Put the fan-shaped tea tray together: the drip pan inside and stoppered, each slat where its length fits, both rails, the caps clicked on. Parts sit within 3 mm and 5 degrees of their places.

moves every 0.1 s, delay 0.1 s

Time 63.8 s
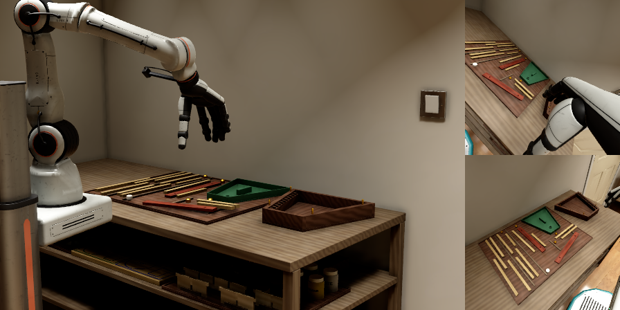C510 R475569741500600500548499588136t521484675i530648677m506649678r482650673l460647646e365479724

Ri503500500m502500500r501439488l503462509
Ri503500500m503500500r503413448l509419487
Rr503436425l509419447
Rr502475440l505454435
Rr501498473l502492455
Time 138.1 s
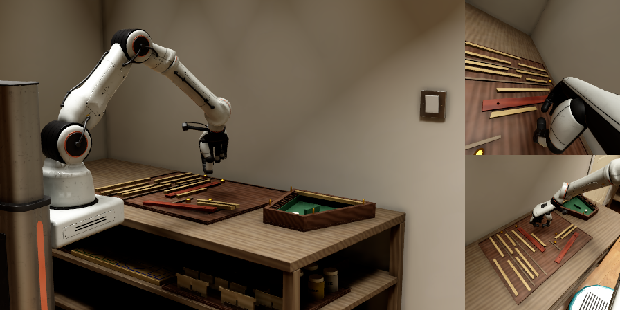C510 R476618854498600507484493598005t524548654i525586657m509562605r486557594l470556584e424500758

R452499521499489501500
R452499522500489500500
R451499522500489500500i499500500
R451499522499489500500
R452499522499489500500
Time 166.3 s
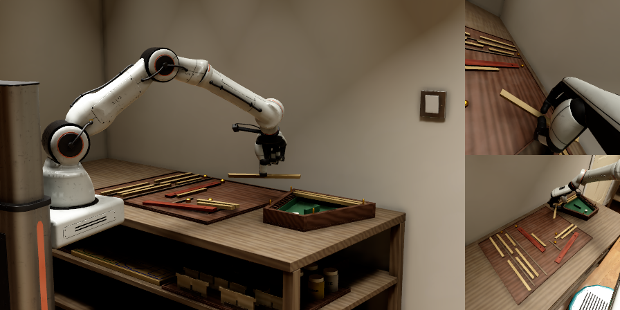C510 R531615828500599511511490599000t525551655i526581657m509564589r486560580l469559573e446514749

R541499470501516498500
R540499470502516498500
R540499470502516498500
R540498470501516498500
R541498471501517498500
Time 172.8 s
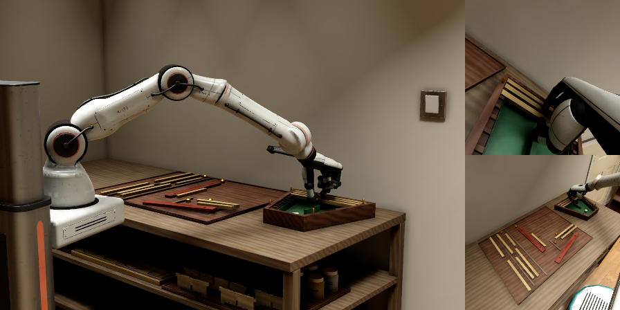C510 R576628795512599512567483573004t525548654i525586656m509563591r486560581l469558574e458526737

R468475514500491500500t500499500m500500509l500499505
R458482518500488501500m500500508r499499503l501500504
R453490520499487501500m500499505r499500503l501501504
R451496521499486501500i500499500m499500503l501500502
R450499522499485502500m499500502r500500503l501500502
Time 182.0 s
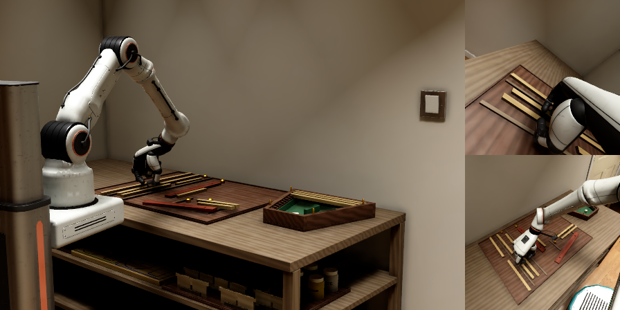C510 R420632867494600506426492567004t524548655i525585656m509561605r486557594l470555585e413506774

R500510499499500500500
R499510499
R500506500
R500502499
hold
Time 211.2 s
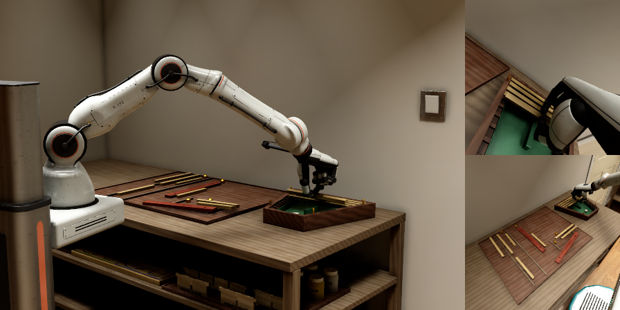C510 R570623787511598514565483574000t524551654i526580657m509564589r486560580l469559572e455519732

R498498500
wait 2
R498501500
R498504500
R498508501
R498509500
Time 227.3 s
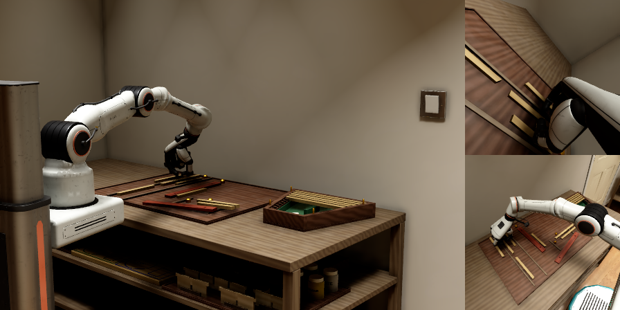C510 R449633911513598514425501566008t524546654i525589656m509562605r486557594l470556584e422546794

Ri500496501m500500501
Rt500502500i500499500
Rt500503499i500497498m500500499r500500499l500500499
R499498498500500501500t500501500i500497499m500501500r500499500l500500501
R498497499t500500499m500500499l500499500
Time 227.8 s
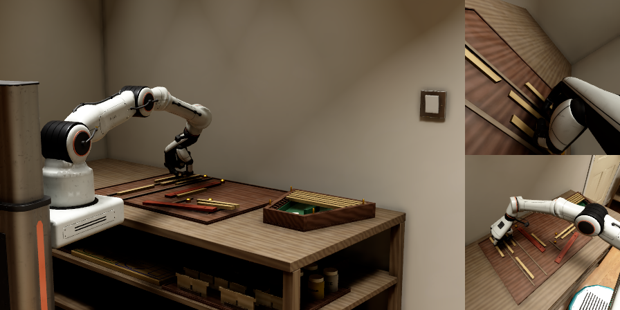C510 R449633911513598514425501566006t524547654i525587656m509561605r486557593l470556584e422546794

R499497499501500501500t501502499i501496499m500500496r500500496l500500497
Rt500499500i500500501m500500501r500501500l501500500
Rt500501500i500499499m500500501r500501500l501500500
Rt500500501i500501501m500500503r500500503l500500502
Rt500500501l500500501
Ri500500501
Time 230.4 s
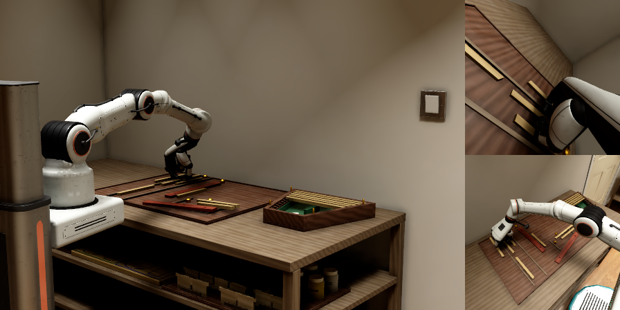C510 R449637911513598514425501566000t524551654i526580657m509561602r486557591l470556582e423548795

Rm500500495r500500496l501501496
Rr500500496
Rm500500496r499501496l500501497
Rm500500496r499501496l500501497
R500495498
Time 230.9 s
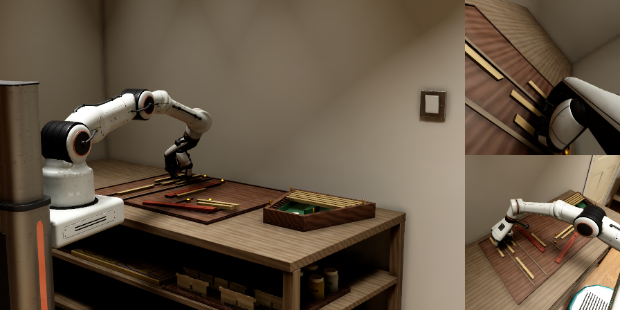C510 R449637911513598514425501566000t525551655i526580657m509561595r486557585l470557576e423548795

R500490498m500501496r500501497l500501497
R503481495501502500500
R508475490501503500500
R516471482501506501500t501506498m500502498r499502498l500501499
R523472474500509501500
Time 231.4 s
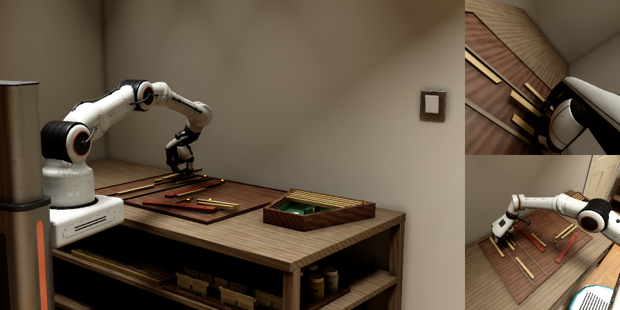C510 R451630909513598515426500568000t525551655i526580657m509562590r486558581l469559573e422541793

R528473468500511501500
R532474465501512501500r500502499
R534480462501513501500
R535487461501513501500
R535494461500513501500
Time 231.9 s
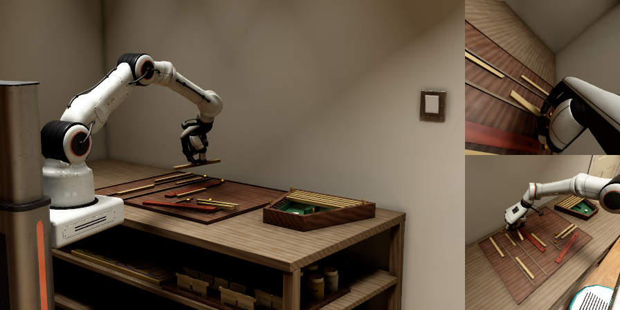C510 R466617892514598514442497582000t525551655i526580657m509564589r486561579l469560572e425519779

R535498460500514501500
R535499460501514501500
R535499460501514500500
R535499461501514500500
R534499462501513500500
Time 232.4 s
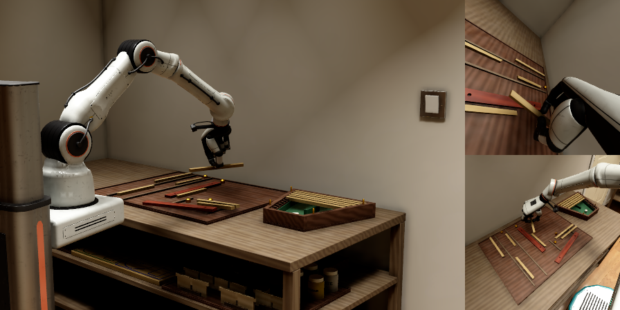C510 R488615868516598512468493595000t525551655i526580657m509564589r486561579l469560572e428508766

R535499461500513500500
R535499461500514500500
R534499462501514500500
R534500462501514500500
R535500461501514499500
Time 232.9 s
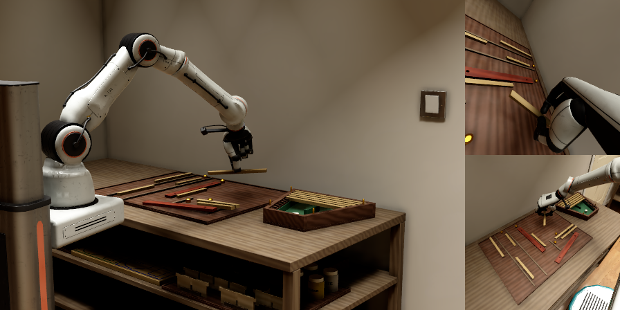C510 R505615849517598511491491599000t525551655i526580657m509564589r486561579l469560572e431503756

R535499461501514499500
R534499461501513499500
R535499461501513499500
R534499462501514499500
R535499462501514499500t501505497i501497498
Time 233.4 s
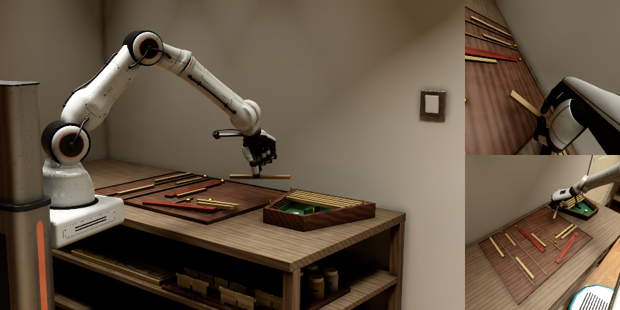C510 R525616828520598509517488598000t525551655i526580657m509564589r486561579l469560572e435502747

R535499461501514499500i501496498
R534499462501514499500t501506497
R534499462500514499500
R535499462500514498500
R535499462501514498500
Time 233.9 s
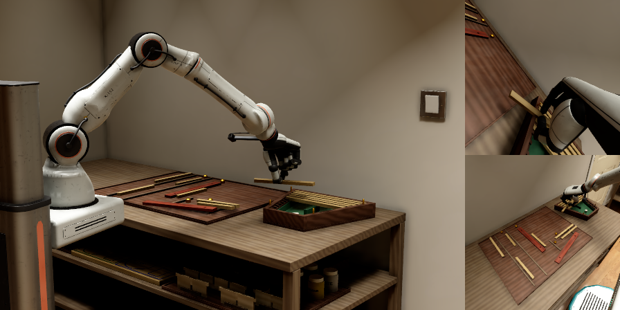C510 R547616804522597505545485588000t525551655i526581657m509564589r486561579l469560572e439503740

R533499463501514498500
R532501464501513498500
R528505468500511498500
R521510477500508498500
R512514487500505499500
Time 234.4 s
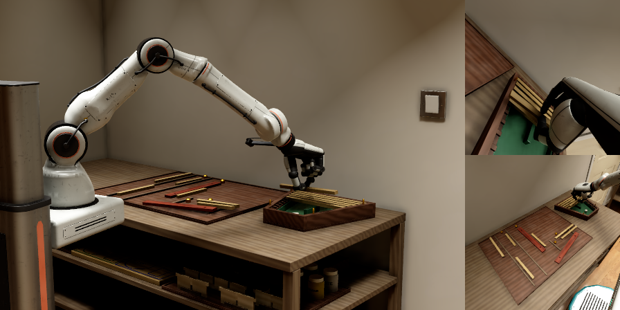C510 R564618785524597502564483575000t525551655i526581657m509564589r486561579l469560572e445507734

R504512495500503499500
R500508499
R498503500
hold
hold
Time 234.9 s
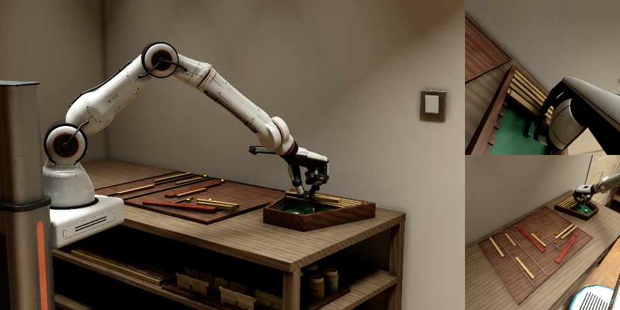C510 R567623783525597501566482573000t525551655i526581657m509564589r486561579l469560572e448510734

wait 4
R498498501
hold
hold
hold
R498501500
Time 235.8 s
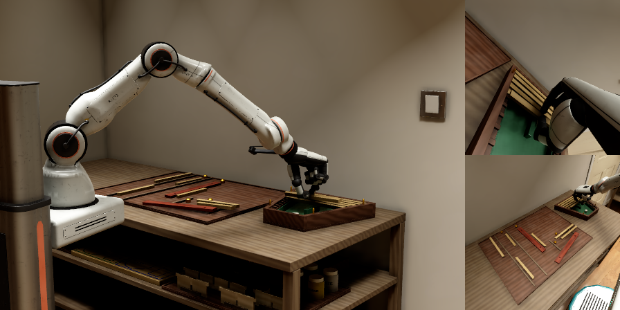C510 R566623783525597501566482573000t525551655i526581657m509564589r486561579l469560572e448510734

R498505501501500501500
R499508501
R499509500501500501500
R498507500
R499503499
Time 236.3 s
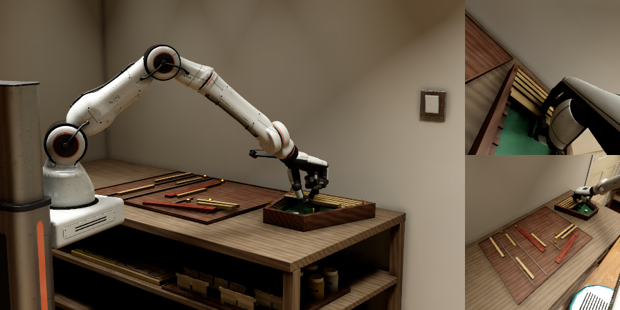C510 R566627783523597502567482573000t525551655i526581657m509564589r486561579l469560572e450512734

hold
hold
hold
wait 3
R499500498
hold
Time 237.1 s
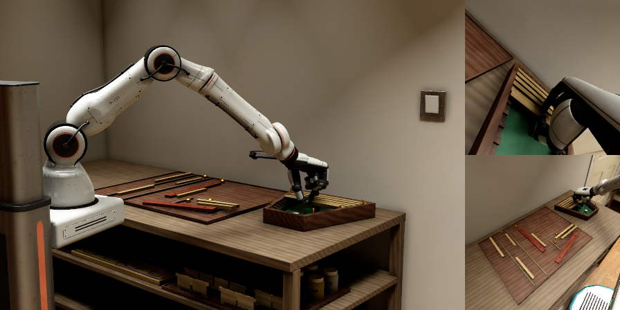C510 R566628783523597502566482573000t525551654i526581657m509564589r486561579l469560572e450512734

R498499497
R497499497
hold
R498499499
R498499498
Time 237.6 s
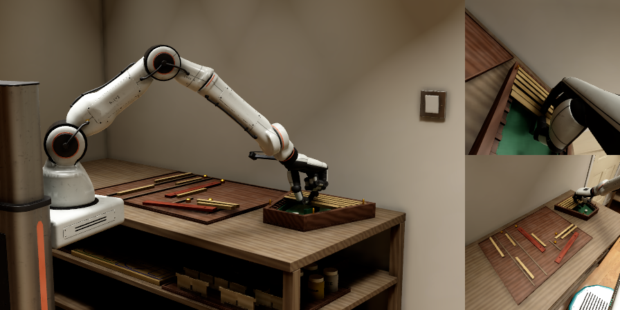C510 R566628782523597502566482573000t525551654i526581657m509564589r486561579l469560572e450512734

R498499498
R498499499
R498500500
R499500500t502504498i500496498
R499500500t501503499i500497499m500500502r500500501l501499501
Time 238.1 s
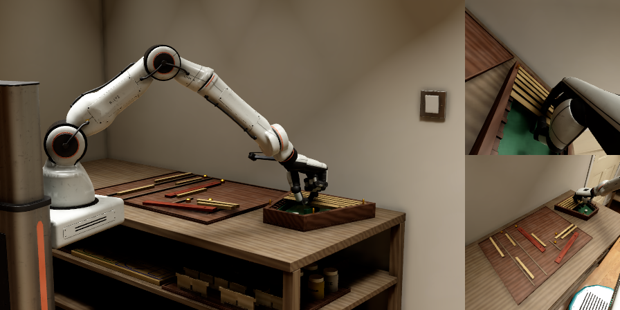C510 R565629782523597502566482573000t525552654i526581657m509564589r486561579l469560572e450512734

R499500500m500499504r500499503l501499503
Rm500499504r500499503l501499503
Rm500499503r500499503
hold
Rt501504498m500501500r500500499
Rt501505497i501496498m500501498l500500499
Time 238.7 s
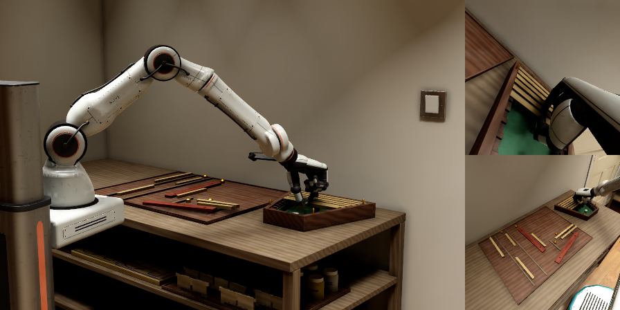C510 R566629782524597502566482573000t525551655i526581657m509562593r486560583l469558575e450512734

Rm500501497r499501497l500501498
Rl500501498
R499499500t500503499i500498499m500500499r500500499l501500500
Rt500500501i499500500m500500502r501499502l500499502
Rt500499500i500501500
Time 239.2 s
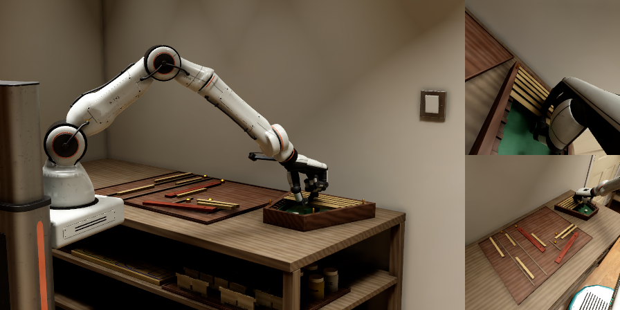C510 R566629782523597502566482573000t525551655i526580657m509564590r486560581l469559574e450512734

Rt500498500i500502500r500500501l500500501
Rt500497499i500503500
Rt500497500i499504500
Ri499504501
hold
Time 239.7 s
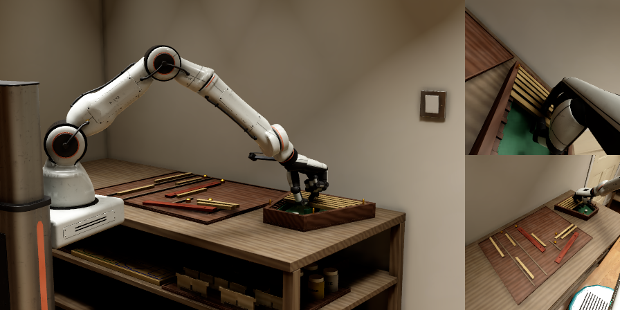C510 R566629782523597502566482573004t525548654i526583656m509564592r486560583l469558575e450512734

R499496500i500503501
R499492502500501500500
R499487505500502500500m500499503r500499502l501499502
R499483507500503501500i500499500m500499507r500499503l500500503
R499483508500504501500i500499499m500500508l501498507
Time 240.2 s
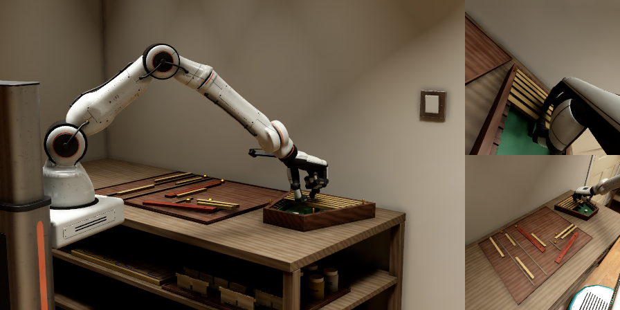C510 R566625783523597502568482571006t525547655i525587657m509563594r486559584l469558576e449511734

R499487510500505501500t499501500m500499508r500499503
R498490510500505501500m500500503r500500503l501498504
R499492509500505500500m499500503r500500503l501500502
R498494509500504500500m499500503r500500503l501500502
R498495509500504501500r499500503
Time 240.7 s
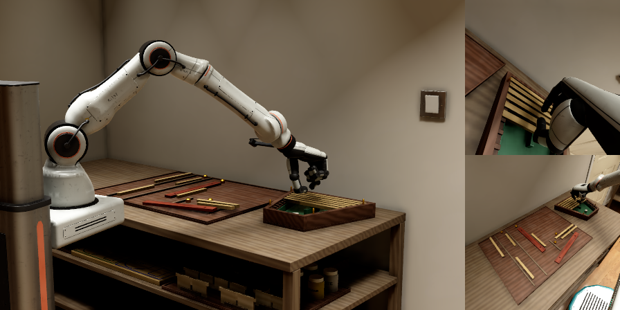C510 R566620788521598500574483565005t524548655i525586657m509562603r486558589l470556583e446509737

R499496508500504501500r499500503
R499497507500504500500r500500503
R498498507500504500500r500499502
R498497506500503500500r500499502
R498497506500503500500
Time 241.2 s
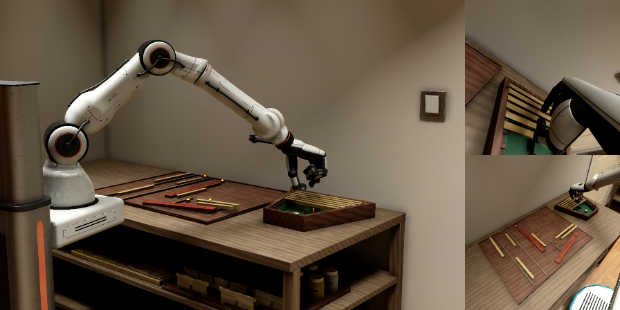C510 R565619793520598499579485559005t524548655i525586657m508562605r486558593l470556584e445509740

R498498506500503500500
R498499506500503500500
R499499505500503500500
R498498505
R498498505501502500500
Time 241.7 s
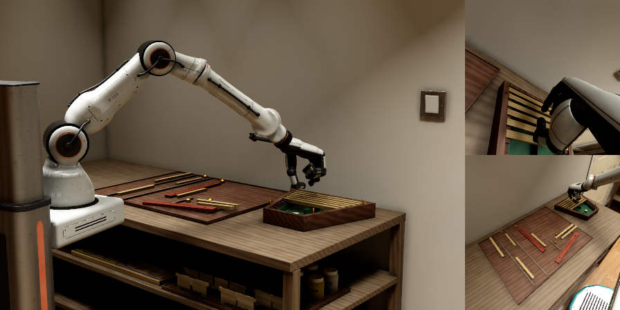C510 R565619796519598498583485554005t524548655i525586657m508562605r486557594l470556584e445509742

R498499505500503501500
R498499505500503501500
R498498505500503500500
R498498505500503500500
R498498506500503500500
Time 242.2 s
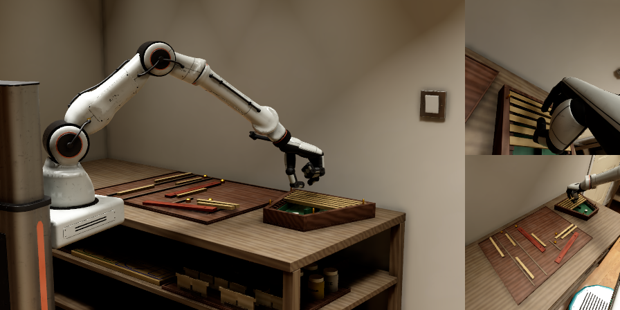C510 R565619799518598498585486550005t524548655i525586657m508562605r486557594l470556584e444509744

R498499506500503500500
R497499506501503500500
R497499506501503501500
R497498507500504501500
R497499508500504500500
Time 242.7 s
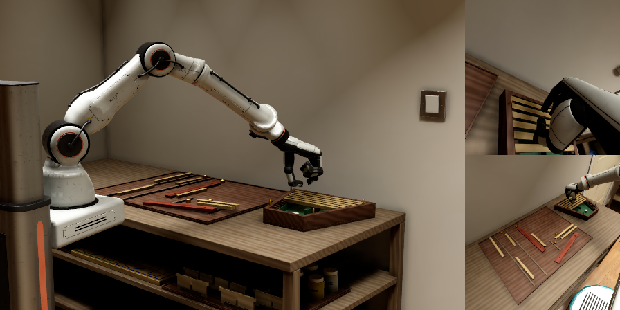C510 R564619802516599498588487545005t524548655i525586657m508562605r486557594l470556584e444510746

R497499510500505500500
R497499510500505501500
R496498512501506501500
R494498514501508501500
R493498517501509501500
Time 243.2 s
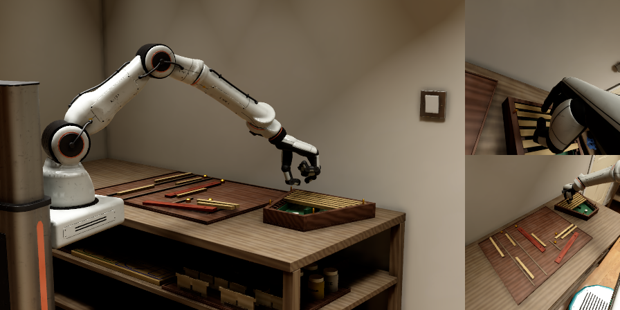C510 R562619809514599497593488535005t524548655i525586657m508562605r486557594l470556584e443511750

R492498521501511501500
R490499525501514502500
R486498529501516502500
R484498530501516501500
R483498529502516501500
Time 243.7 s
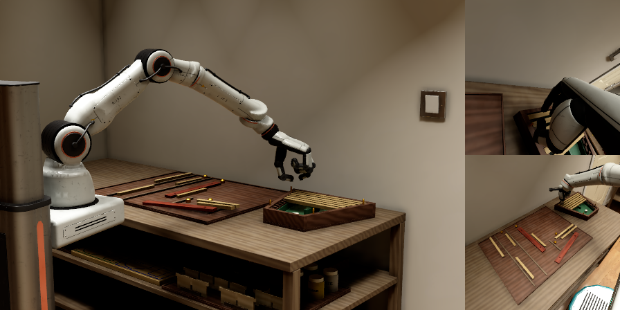C510 R557619822510599497599491510005t524548655i525586657m508562605r486557594l470556584e441515759

R482499527502516502500
R480500527502516502500
R478499527502517501500
R477499525502517501500
R476500523503516502500
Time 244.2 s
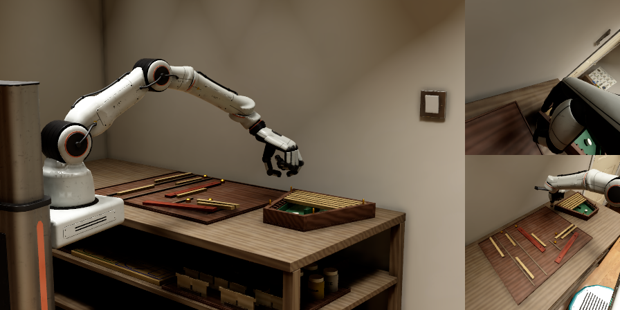C510 R546618837506600499597494478005t524548655i525586657m508562605r486557594l470556584e438523771

R475502522503516502500
R473507522503517501500
R470515522503518501500
R470520519503518501500
R472520516503516501500
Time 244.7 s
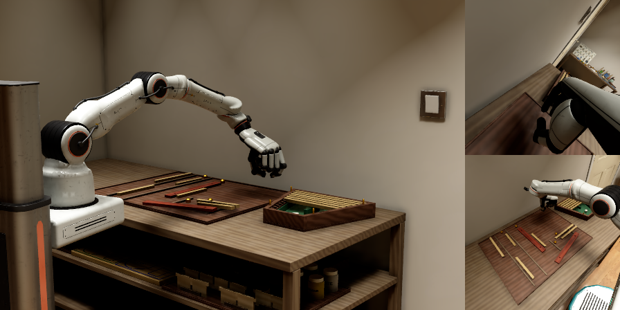C510 R532623850505600504585498447005t524548655i525586657m508562605r486557594l470556584e435534781

R477515512502513501500
R483508507501509500500
R491502503501504500500
R496500500
R499499498500500501500
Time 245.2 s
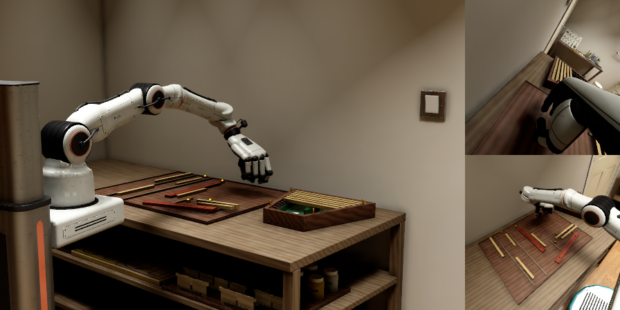C510 R523629855507600507574500432005t524548655i525586657m508562605r486557594l470556584e432543788

R500499499
R500499499
hold
B500502500
B502508500
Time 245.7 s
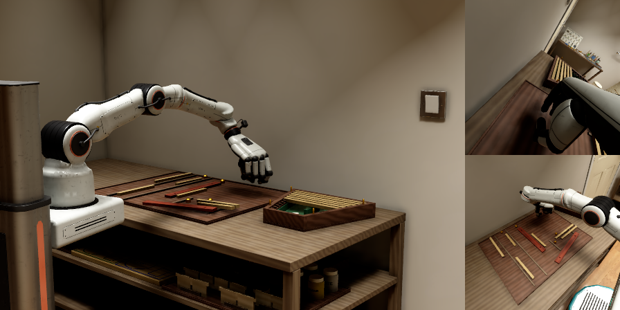C510 R523629855506600506574500432005t524548655i525586657m508562605r486557594l470556584e432543788

B504518500
B505528500
B507536500
B508543500
B510550500
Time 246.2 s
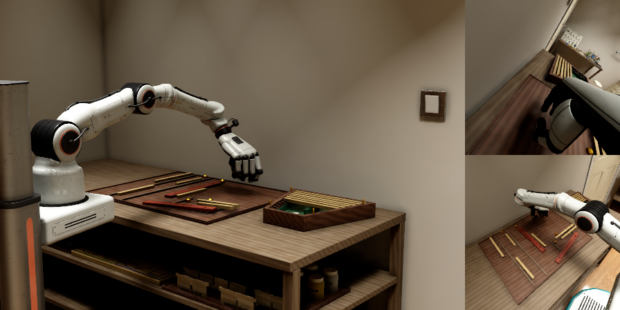C510 R514629862505600507574500433005t524548655i525586657m508562605r486557594l470556584e423543795

B511556501
B512561501
B513565500
B513567500
B513567501
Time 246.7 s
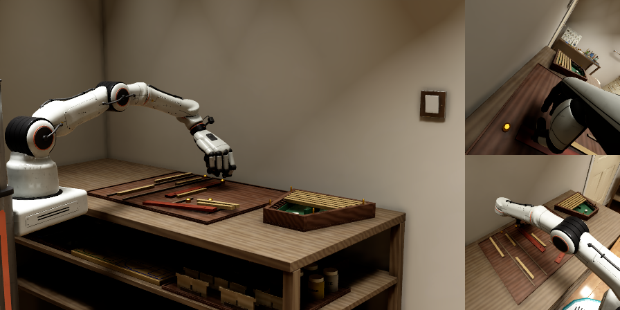C510 R487629885506600507574500433005t524548655i525586657m508562605r486557594l470556584e399543815

B513566501
B513564500
B512561500
B511558501
B510552501
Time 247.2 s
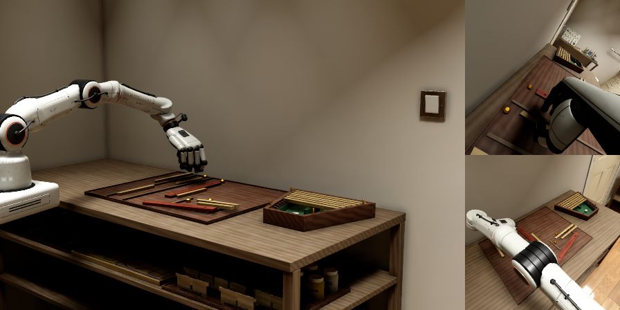C510 R459629909506600506574500433005t524548655i525586657m508562605r486557594l470556584e371543839

B509545500
B508537500
B506530500
B504521500
B502511500
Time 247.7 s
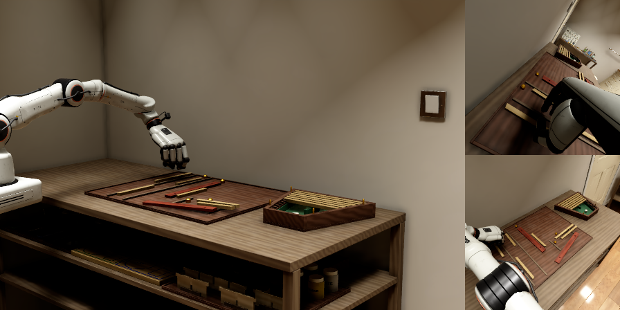C510 R442629923506600506574500433005t524548655i525586657m508562605r486557594l470556584e352543854

hold
hold
hold
hold
hold
R500507499
